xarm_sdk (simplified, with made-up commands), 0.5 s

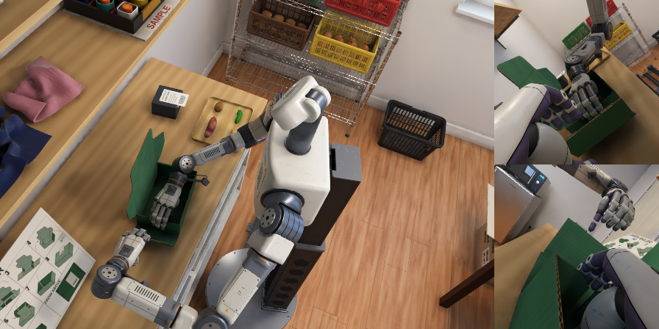R 424 48 893, 13 56 -82, 18 80 57, 70, tips 16 2 124, 21 86 125, 4 86 125, -13 87 121, -27 89 109. L 468 220 1001, -10 -43 -90, 20 88 -44, 56, tips 15 -11 124, 21 -82 125, 5 -82 125, -12 -83 121, -28 -85 109. Base. Camera 275 860 2366, -7 -61 -79, -98 -9 15
right.set_servo_cartesian([424.4, 47.6, 893.0, 145.3, 0.1, 167.0])
right.set_gripper_position(617)
right.move_thumb(15.9, 1.7, 124.2)
right.move_index(20.8, 86.4, 125.5)
right.move_middle(4.1, 86.4, 125.3)
right.move_ring(-12.7, 87.0, 121.3)
right.move_little(-27.1, 89.4, 109.1)
left.set_servo_cartesian([468.4, 220.3, 1001.3, -154.1, 0.0, 167.2])
left.set_gripper_position(496)
left.move_thumb(14.9, -10.9, 124.3)
left.move_index(20.6, -81.9, 124.9)
left.move_middle(4.5, -82.0, 125.2)
left.move_ring(-12.4, -82.6, 121.2)
left.move_little(-27.6, -84.8, 109.1)
base.move(0.0, 0.0, 0.0)

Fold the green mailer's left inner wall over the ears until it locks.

right.set_servo_cartesian([413.7, -1.5, 942.2, 156.7, 0.0, 167.0])
right.set_gripper_position(588)
right.move_thumb(15.0, 6.8, 124.3)
right.move_index(20.8, 87.0, 125.5)
right.move_middle(4.1, 87.1, 125.3)
right.move_ring(-12.6, 87.0, 121.2)
right.move_little(-27.2, 89.4, 109.3)
left.set_servo_cartesian([480.2, 269.4, 927.8, -136.2, -0.3, 166.9])
left.move_thumb(15.1, -10.7, 124.0)
left.move_middle(4.6, -82.0, 125.2)
left.move_ring(-12.3, -82.8, 121.2)
left.move_little(-27.7, -85.0, 109.1)
